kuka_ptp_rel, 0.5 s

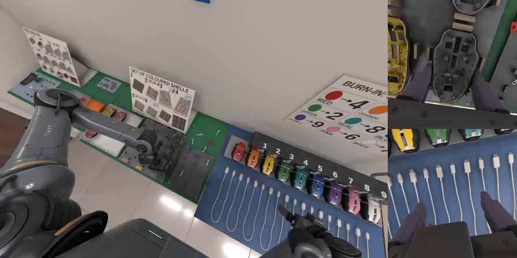R joints -16 -8 28 138 38 -106 -65, 296 -403 147, 34 0 -94, 0 -100 0, 94. L joints 73 55 -121 130 -59 -35 -23, 241 246 39, 1 0 -100, -1 -100 0, 65. Torso joints 504. Base. Head 25 66. Camera 214 25 794, 37 17 -91, 42 -91 0

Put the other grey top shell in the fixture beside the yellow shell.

L: PTP_REL {A1 -0.07, A2 -0.10, A3 0.00, A4 -0.12, A5 0.09, A6 -0.01, A7 -0.03}
L: GRIP(80.4)
